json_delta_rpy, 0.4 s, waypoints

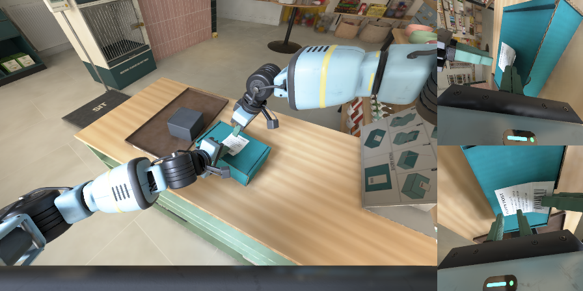R 610 -71 125, 15 20 -97, -79 62 0, 28. L 543 -22 97, 68 -56 -48, -36 31 -88, 0. Base. Head 0 50. Camera 197 0 539, 64 0 -77, 0 -100 0

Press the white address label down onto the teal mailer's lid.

{"right": {"position": {"x": -1.8, "y": 1.3, "z": -40.3}, "rotation": {"roll": 0.1, "pitch": -0.3, "yaw": 0.0}}, "left": {"position": {"x": -0.3, "y": -0.1, "z": 0.0}, "rotation": {"roll": 0.3, "pitch": 0.6, "yaw": -0.1}}, "base": {"forward": 0.1, "left": 0.1, "turn_left": 0.0}, "head": {"pan": 0.1, "tilt": 0.0}}
